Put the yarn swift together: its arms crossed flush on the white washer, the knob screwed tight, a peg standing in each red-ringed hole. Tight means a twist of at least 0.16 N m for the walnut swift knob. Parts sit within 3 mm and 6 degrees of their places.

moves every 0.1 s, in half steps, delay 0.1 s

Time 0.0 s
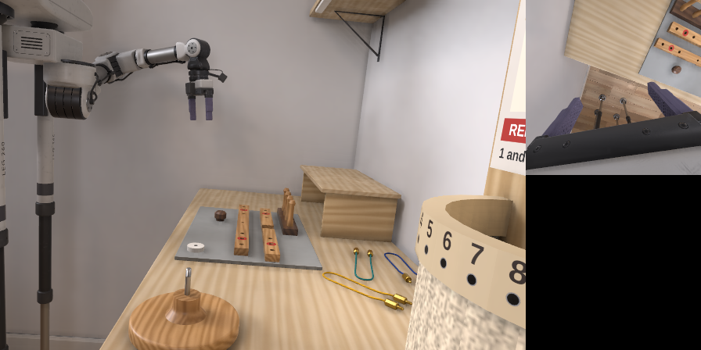C510 R448512590511599499557493418110e358473622

hold
B500499501
B499496503
B498491506
B497486509
B497482513
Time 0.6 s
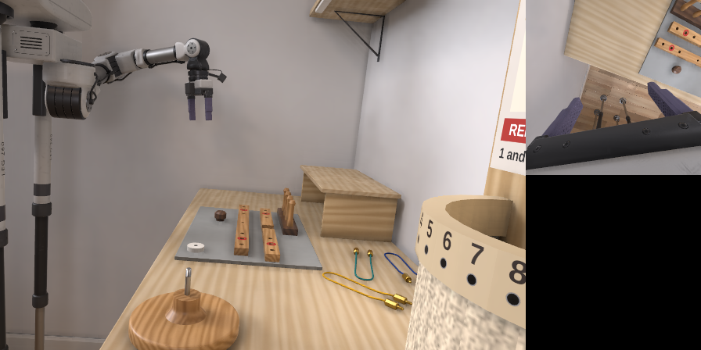C510 R448513590511599499558493419110e357473620

B496478516
B495475518
B494471520
B494468523
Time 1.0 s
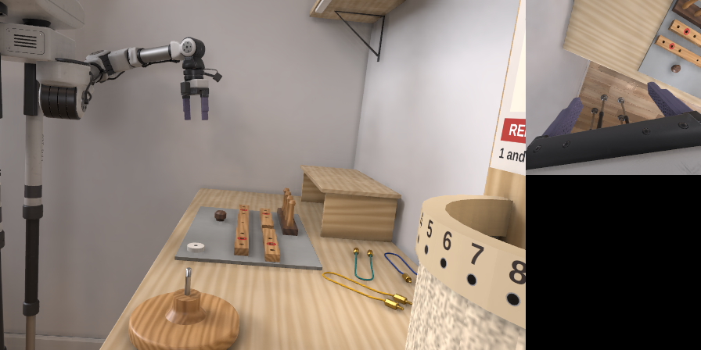C510 R444513587511599500561493421110e352473613

B494465525
B493462526
B492460528
B492459529
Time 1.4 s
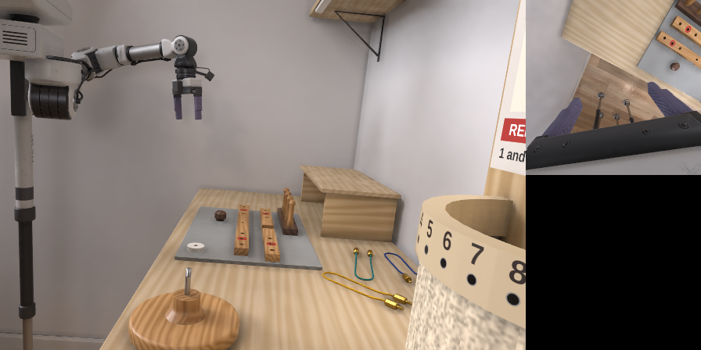C510 R438513582511599500567493426110e345473601

B493458530
B493457531
B492456531
B492457530
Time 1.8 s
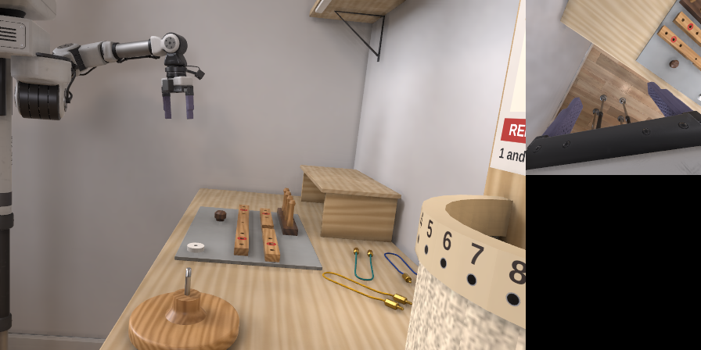C510 R432513576511599501573493433110e337473586

B492458530
B493459530
B493460528
B493462527
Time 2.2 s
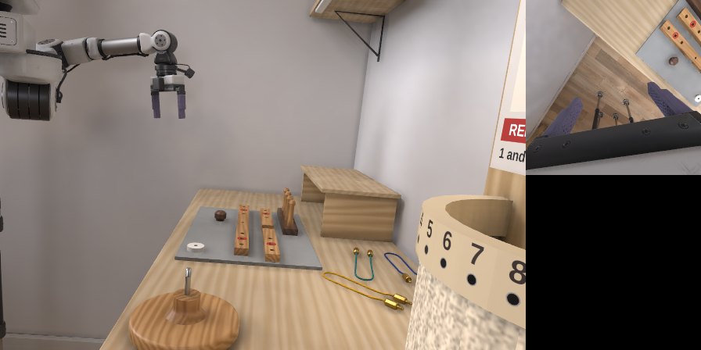C510 R425512568511599502579493440110e330473570

B493464525
B494467523
B494471521
B495474519
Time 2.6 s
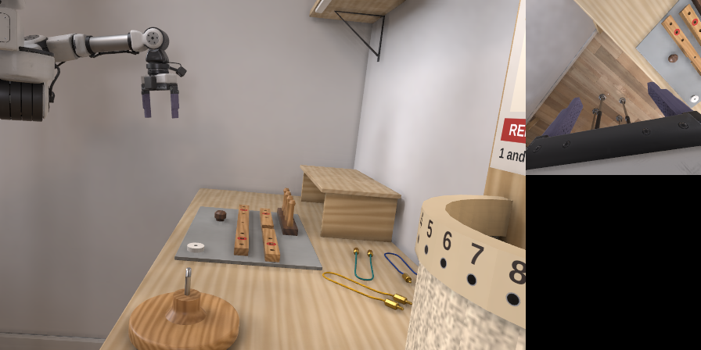C510 R421512562511599503584493446110e326473556

B496478516
B497482513
B497486510
B498490507
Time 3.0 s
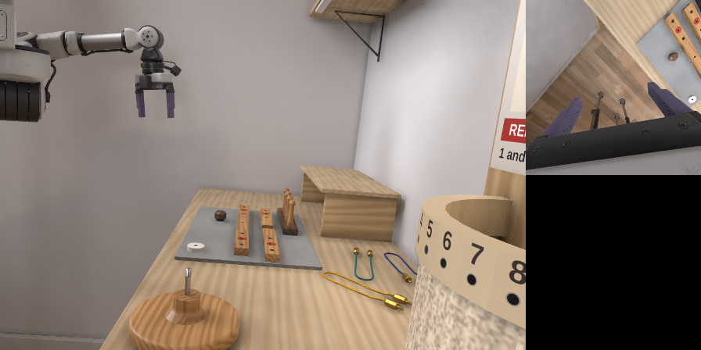C510 R418512557511599504586493450110e324473547

B499495503
hold
hold
hold
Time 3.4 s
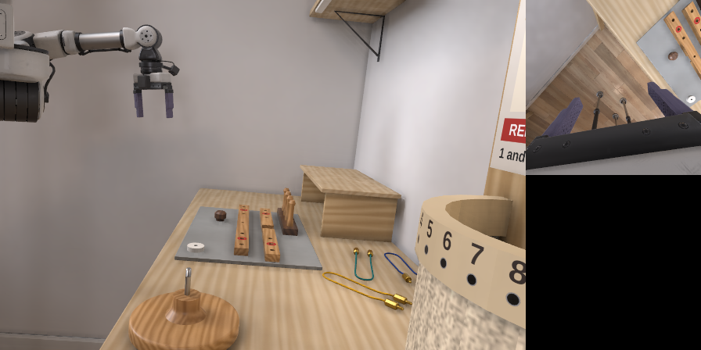C510 R418512556510599504587493451110e323473545

hold
R514510484500502500460
R531520467502508501460
R548528450504518500460
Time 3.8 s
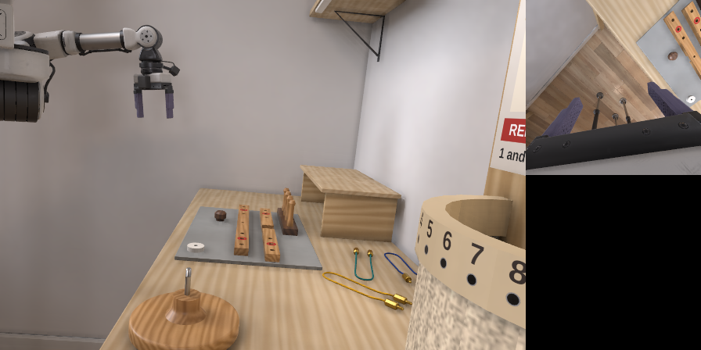C510 R419513555511599504587493451110e324473545

R556534440505526498460
R559538432506532496470
R556540429506536496500
R553538426506538496500
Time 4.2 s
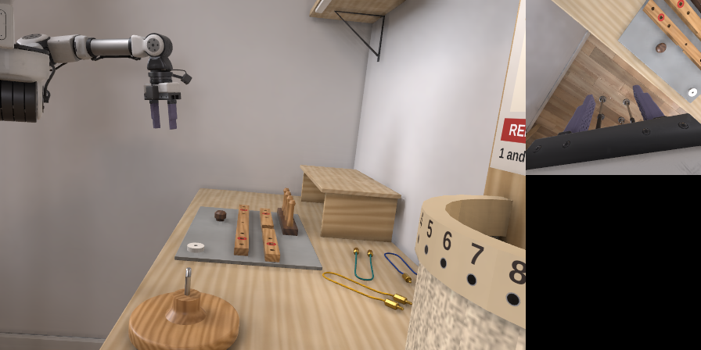C510 R431521542512599506576494436057e334473550

R552538423506538496500
R548540422504536495500
R542540420504536495500
R539540418504536495500
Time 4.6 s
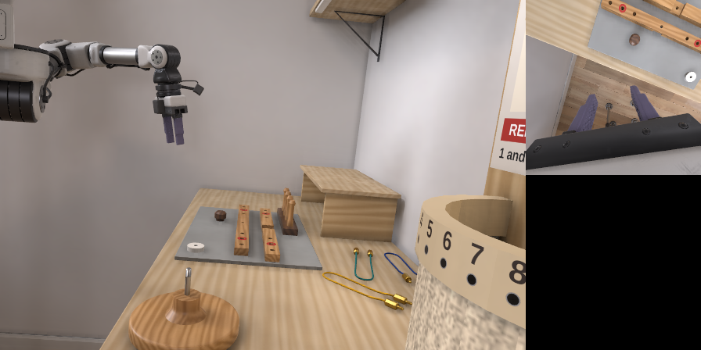C510 R442529526517598506555496417056e347475554

R537538416505538493500
R534538414503538492500
R528538412503536492500
R526538412503536492500
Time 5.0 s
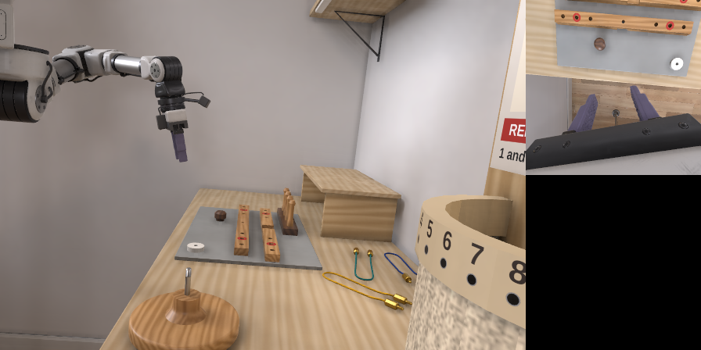C510 R450538507522597504529497404056e362477556

R524540411502536494500e579520499
R524540411502536494500
R524540413501536492500
R524544413501538492500
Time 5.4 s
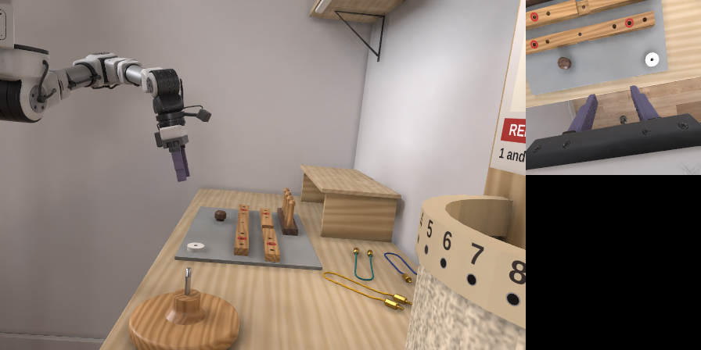C510 R456547488527596499502499400056e380481556

R524548413501536492500
R525550420500526494500
R526552431499514497500
R521548454498506499500
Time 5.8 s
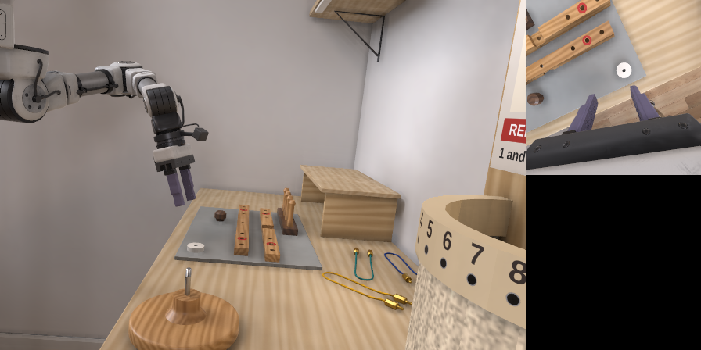C510 R461558469531595493477500403056e399486551

R513540475
R505522491
hold
hold
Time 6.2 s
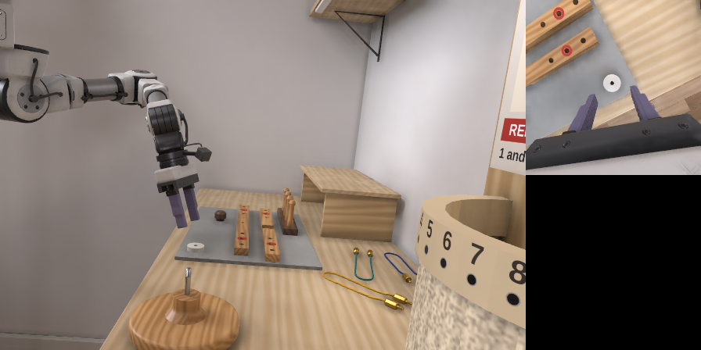C510 R465566462531595492475500403056e409491547

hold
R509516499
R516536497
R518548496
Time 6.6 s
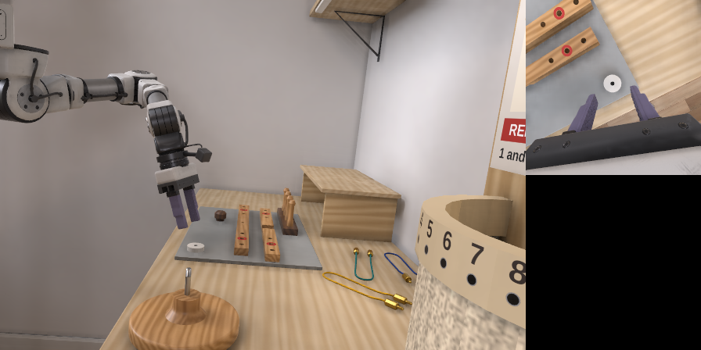C510 R465567462531595492475500403056e409492547

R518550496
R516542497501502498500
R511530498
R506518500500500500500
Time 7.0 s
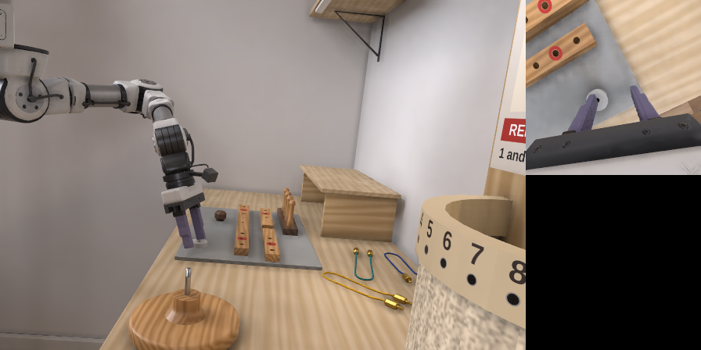C510 R469577462532594492474500403056e413499546

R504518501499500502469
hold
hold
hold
